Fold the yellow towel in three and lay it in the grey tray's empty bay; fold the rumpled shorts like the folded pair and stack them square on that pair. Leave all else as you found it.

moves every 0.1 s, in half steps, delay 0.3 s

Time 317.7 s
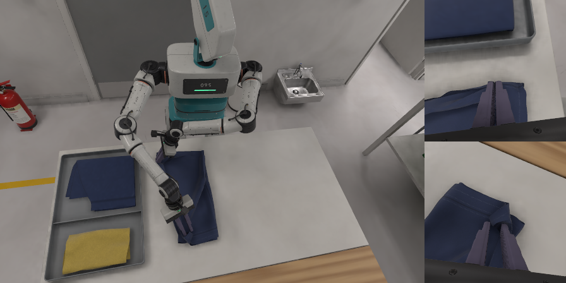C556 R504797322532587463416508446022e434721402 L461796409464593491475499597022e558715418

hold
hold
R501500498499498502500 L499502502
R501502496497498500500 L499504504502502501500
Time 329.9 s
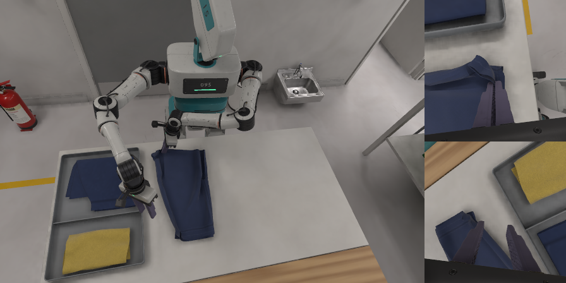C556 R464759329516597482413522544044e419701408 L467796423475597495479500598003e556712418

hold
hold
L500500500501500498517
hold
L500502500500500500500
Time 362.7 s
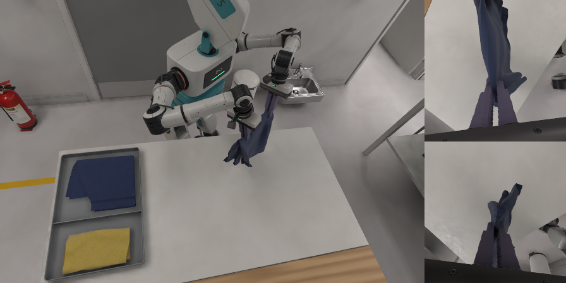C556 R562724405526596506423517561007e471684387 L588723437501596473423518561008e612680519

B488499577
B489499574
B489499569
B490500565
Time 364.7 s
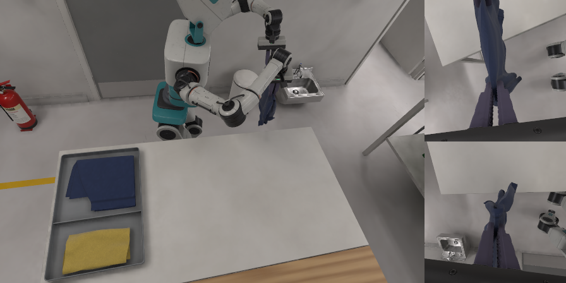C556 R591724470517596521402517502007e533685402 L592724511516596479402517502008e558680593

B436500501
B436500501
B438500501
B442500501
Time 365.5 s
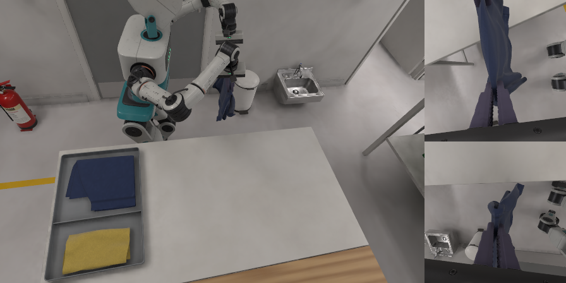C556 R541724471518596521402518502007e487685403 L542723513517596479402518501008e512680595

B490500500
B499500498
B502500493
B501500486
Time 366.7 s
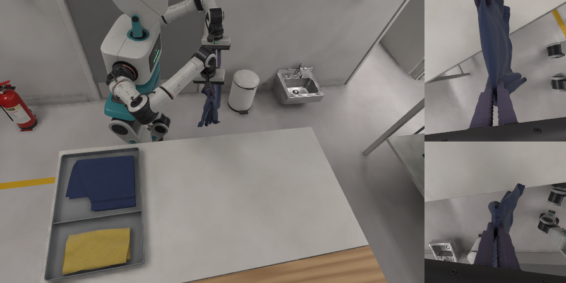C556 R521724454521596518403518516007e453685396 L528723495513596477403517516008e507680582

R498498499500502500500 B502500436
B502500432
R498500499 B502500429
B502500426
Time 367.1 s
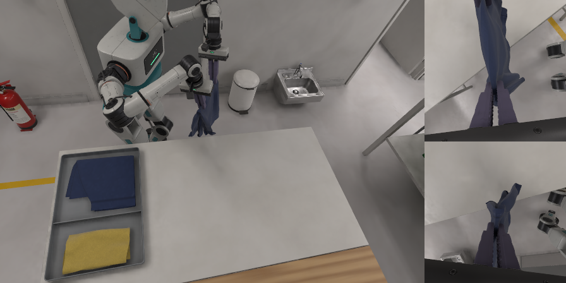C556 R508724436523596514408518534007e431685391 L522723475509596475407517533008e517680564

B502499422
B503499420
L498498499 B503500418
B502500417
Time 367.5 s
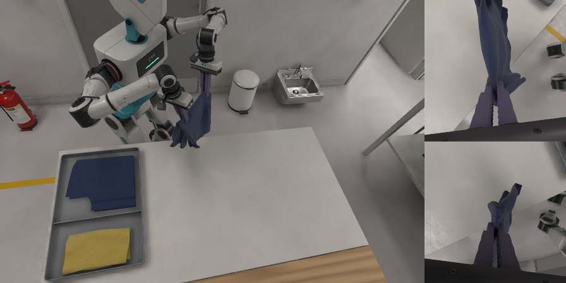C556 R487724417526596508418518554007e402685390 L510723452503596474417517553008e526680539

B502500416
B502500415
B503500415
L500500500499502502500 B503500416
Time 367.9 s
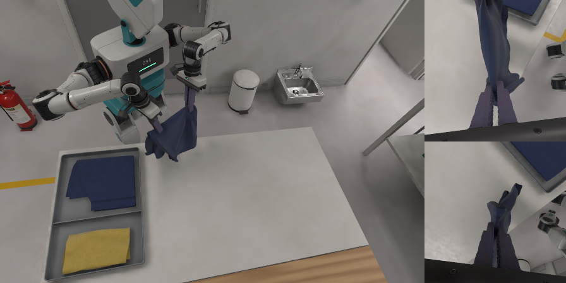C556 R460724402527596502434518573007e371685397 L491723430496596474433517572008e528680510

B502500417
B502500419
B502500421
B502500423
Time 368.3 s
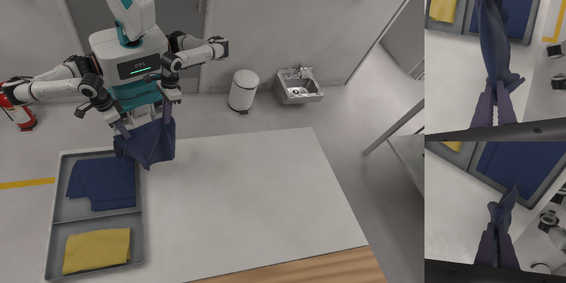C556 R430724393527596495455518587007e343685412 L467724413489596476454517587008e523680482

B502499426
B503500429
B502500433
B502500437
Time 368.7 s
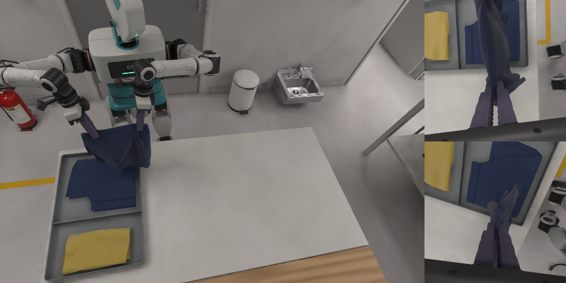C556 R404724393525596489474518595007e325685427 L444723404484596478473517595008e515680463

L502498501 B502500442
L502498501 B502500447
B501500452
R503498500 B501500457
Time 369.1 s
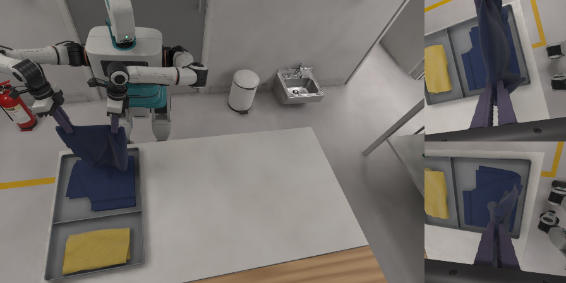C556 R377724398522596484495518598007e306685451 L419723400480596482495517598007e499680439

L502498501498500499500 B501500462
B501500468
L500500500500500500500 B501500475
B500500481
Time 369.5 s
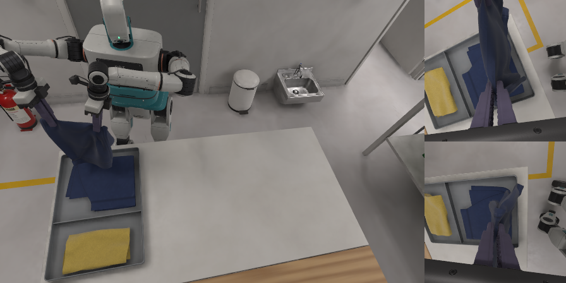C556 R362724404520596481508518598007e298685466 L404723401478596485508518598007e488680428

B500500487
R503500500 L503500500 B500500494
hold
hold
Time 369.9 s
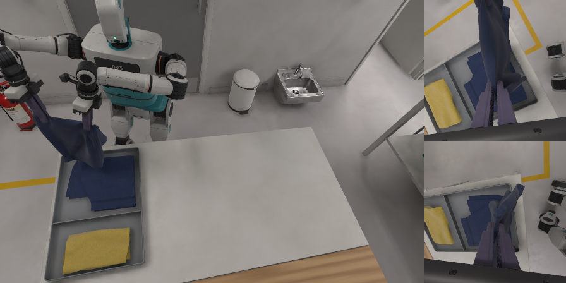C556 R355724408519596480515518597007e296685474 L396723402477596486514517597007e483680424

hold
L499498502
hold
hold
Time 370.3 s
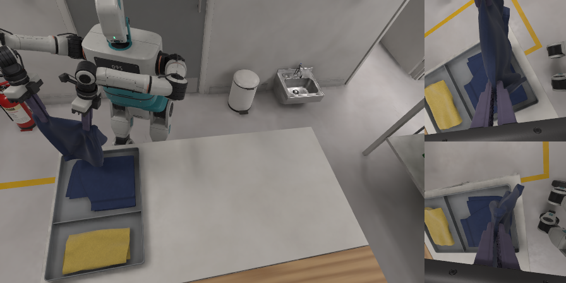C556 R356724408518596480515518597007e296685474 L397723401477596486514517597007e483680424

L500500500
hold
hold
hold
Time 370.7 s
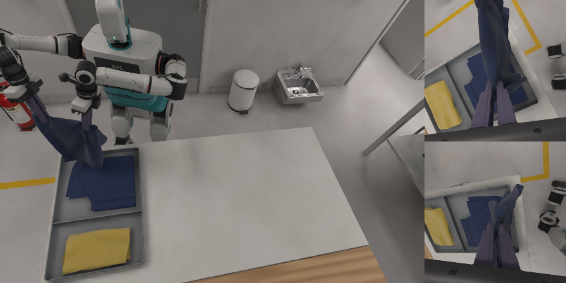C556 R355724408518596480515518597007e296685474 L396723401477596486514518597007e483680424

hold
hold
hold
hold
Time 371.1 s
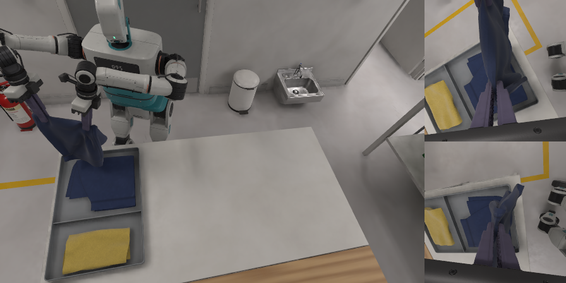C556 R355724408518596480515518597007e296685474 L396724401477596486514517597007e483680424

hold
hold
hold
hold
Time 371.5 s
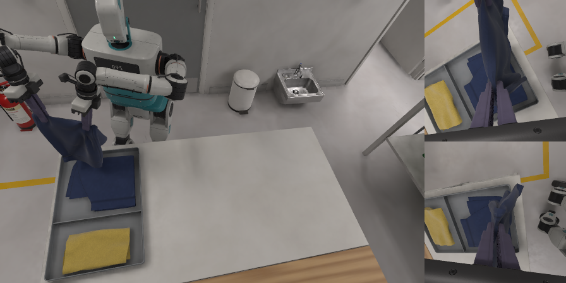C556 R355724408518596480515518597007e296685474 L396724401477596486514517597007e483680424

hold
hold
hold
hold
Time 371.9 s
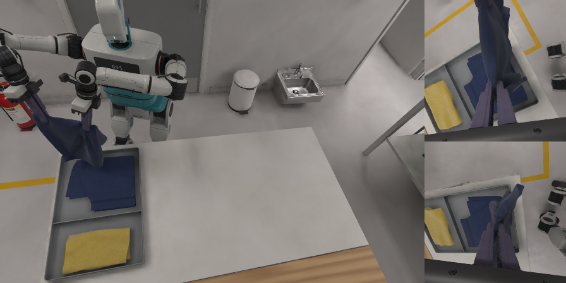C556 R355724408518596480515518597007e296685474 L396724401477596486514517597007e483680424

hold
hold
hold
hold
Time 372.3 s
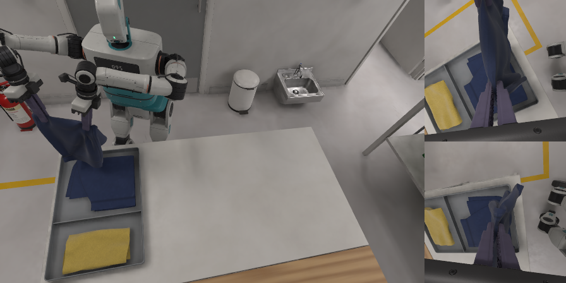C556 R355724408518596480515518597007e296685474 L396724401477596486514517597007e483680424

hold
hold
hold
hold
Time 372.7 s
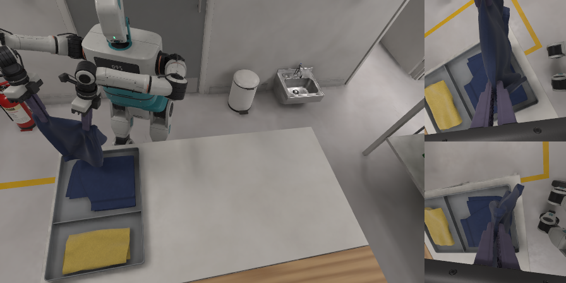C556 R355724408518596480515518597007e296685474 L396724401477596486514517597007e483680424

hold
R505500494497500500500 L504498495497500500500
R509500484496498499500 L508498489496498499500
R517500471493496500500 L519500479492496501500
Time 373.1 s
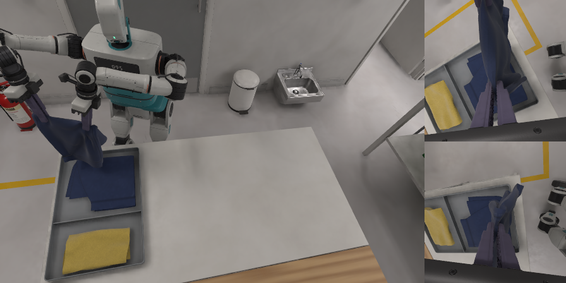C556 R355724408518596480515518597007e296685474 L396724401477596486514517597007e483680424

R523498457487494500500 L525500467487494500500
R531498446483492499500 L532500459484492501500
R535500441480490500500 L534500455483490499500
R534502438480490500500 L535500454480490500500
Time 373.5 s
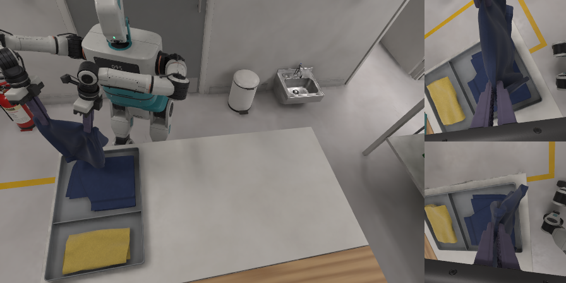C556 R359724401519595475512523597007e298684470 L400724397477595479511523597007e486680424

R534502438480490500500 L536502452480490500500
R534502438480490500500 L535502454480490500500
R536502437480490500500 L535502454480490500500
R534504438480490497500e519502479 L535504454480490500500
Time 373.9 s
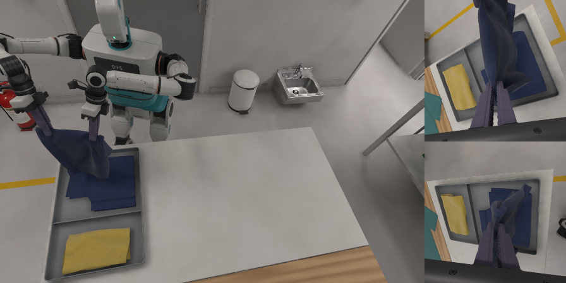C556 R367724388521591464504536593007e302685464 L408724387480591465503536593007e493681425

R534504438480490497500e517504481 L535506454483490499500
R533506440480490500500 L534508455483490499500
R535512441480490500500 L535510454480490500500
R533512440480490500500 L535514454480490500500
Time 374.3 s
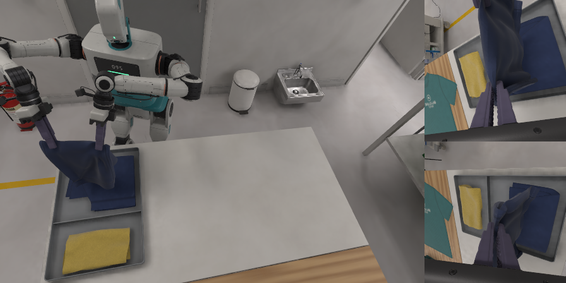C556 R374725375525585453497549587007e307686459 L415725377483586451497549587007e498682426

R532514441481490498500 L534514455482490501500
R531514446481492498500 L530514460483492499500
R525512454483492499500 L525512467486492499500
R519508469490494500500 L517508478490494500500
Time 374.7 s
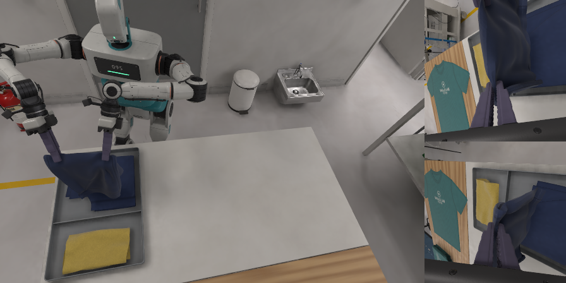C556 R381728363529579445491559580007e310689455 L422728368487579440491559580007e502684427

R509502482493498500500 L511504486493496500500
R505500494
R501500498 L501500498
hold
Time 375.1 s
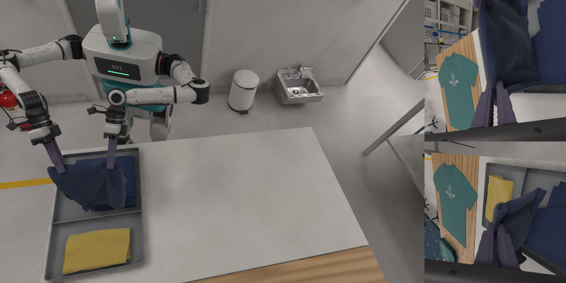C556 R386730354532573439488567574007e315693450 L427730361491573433487566574007e506687427

hold
hold
hold
hold
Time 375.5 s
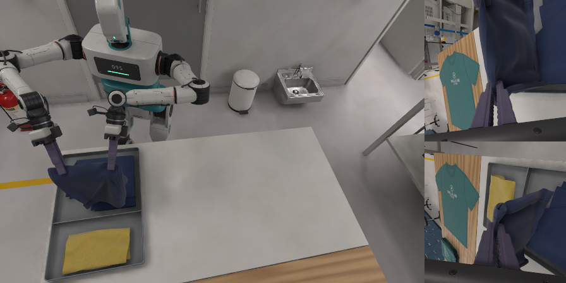C556 R386731354532572439488567573007e315693450 L427731361491573432487567574007e506687427

L502498501497500500500
hold
hold
hold
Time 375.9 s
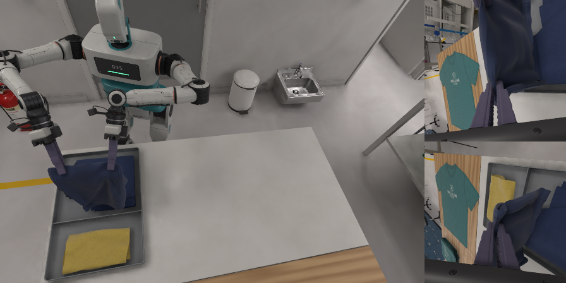C556 R386731354532572439488567573007e315693450 L427731361491573432487567573007e506687427

hold
hold
hold
hold
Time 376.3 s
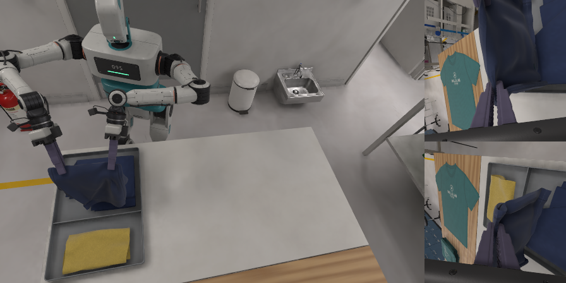C556 R386731354532572439488567573007e315693450 L427731361491573432487567573007e506687427

hold
hold
hold
hold
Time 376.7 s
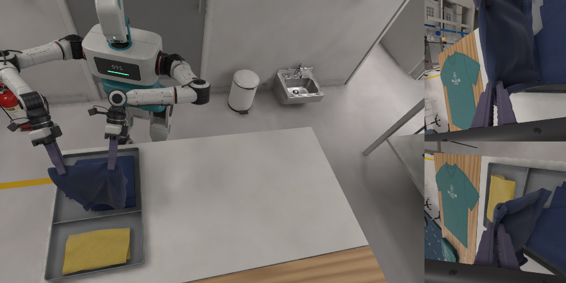C556 R386731354532572439488567573007e315693450 L427731361491572432487567573007e506687427

hold
hold
hold
hold
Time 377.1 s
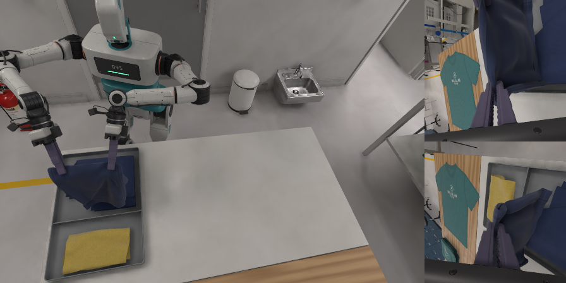C556 R386731354532572439488567573007e315693450 L427731361491572432487567573007e506687427

hold
hold
hold
hold
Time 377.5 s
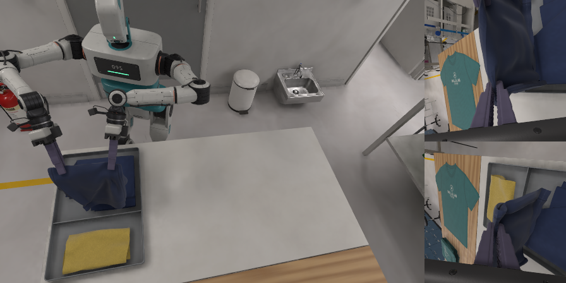C556 R386731354532572439488567573007e315693450 L427731361491572432487567573007e506687427

hold
hold
hold
hold
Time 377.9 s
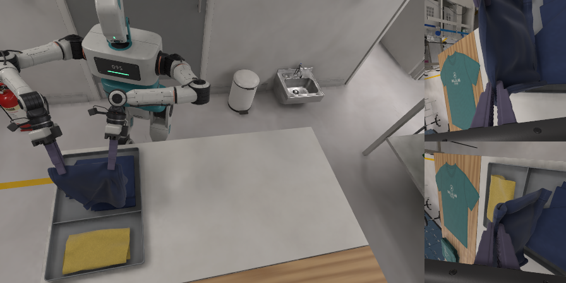C556 R386731354532572439488567573007e315693450 L427731361491573432487567573007e506687427

hold
hold
hold
hold
hold
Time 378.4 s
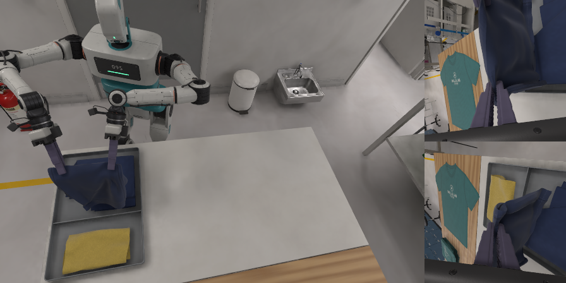C556 R386731354532572439488567573007e315693450 L427731361491572432487567573007e506687427

hold
hold
hold
hold
hold
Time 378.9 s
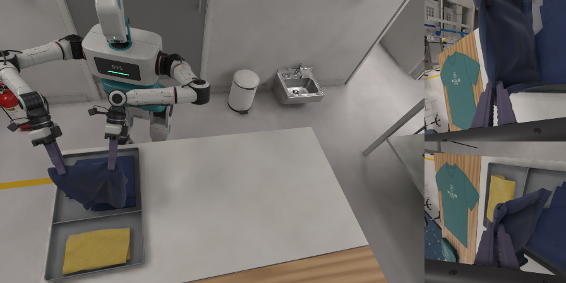C556 R386731354532572439488567573007e315693450 L427731361491573432487567573007e506687427

hold
hold
hold
hold
hold
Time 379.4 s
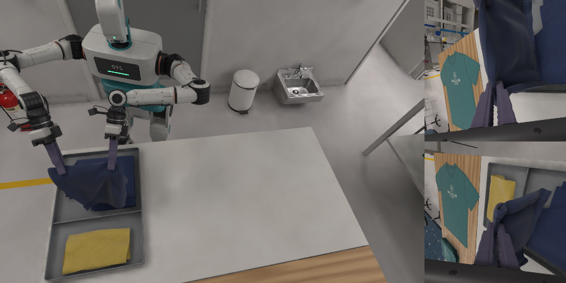C556 R386731354532572439488567573007e315693450 L427731361491572432487567573007e506687427

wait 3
R500502500 L500504500
R500508497497498500500 L500510497
R501518496 L501518496e500500500
R499528494 L501526496497498500500
R501534496498498499500 L501532496
R501538496 L501538496497500500500
R501540496497500500500 L501540496497500500500
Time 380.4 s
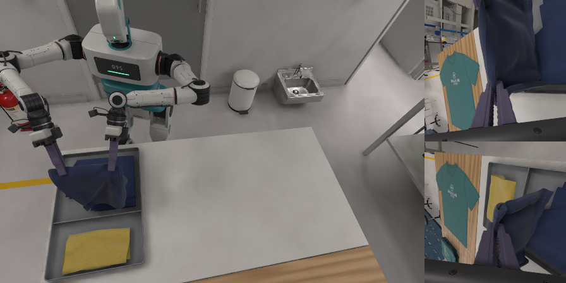C556 R386733353532572439487568572007e314695449 L427733360491572432487567573007e506688427

R500542497497500500500 L501542498497500500500
R498542499496500499500 L501542498496500499500
R500540500 L500542500
R499536504496500499500 L499536504497500500500
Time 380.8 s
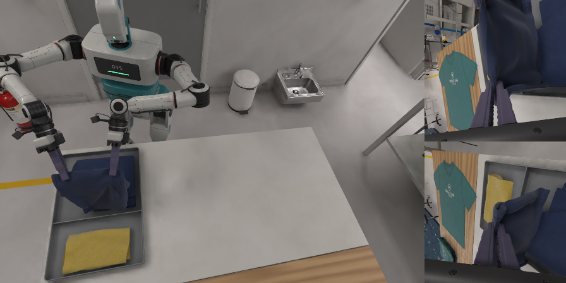C556 R387742352533571438487569572007e313699449 L428742359491571430487568572007e506692425

R497532510 L499530512496500499500
R496526522496500499500 L497524523493500500500
R495520534493500500500e475502519 L495522534
R494518538 L494518538496500499500
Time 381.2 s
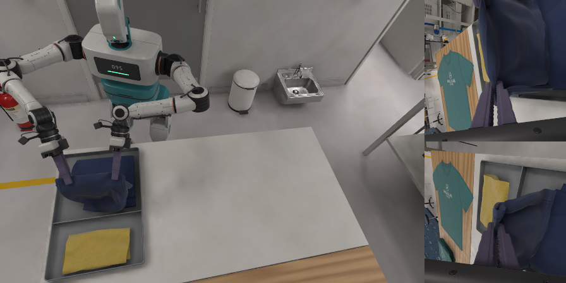C556 R387751353534569436487570570007e311703450 L428751360491570429487570570007e506696424

R494514538496500499500 L495516536494500498500
R494516538496500499500 L493514535
R494514538496500499500 L492512537496500499500
R493510535496500499500 L493510535496498499500e486496495
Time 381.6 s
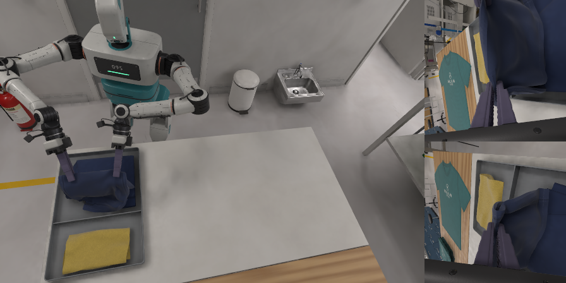C556 R385755359534567434488573567007e305704454 L426755367492567426488573567007e506698424

R495506529 L497508530496498499500
R497504520498500499500 L497502520
R497502513 L497502513
R498500506
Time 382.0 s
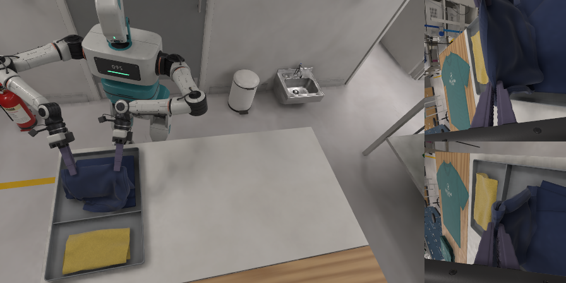C556 R384758367534564431488575565007e301707459 L425758375492564424488575565007e503698423

L500500503
hold
hold
hold
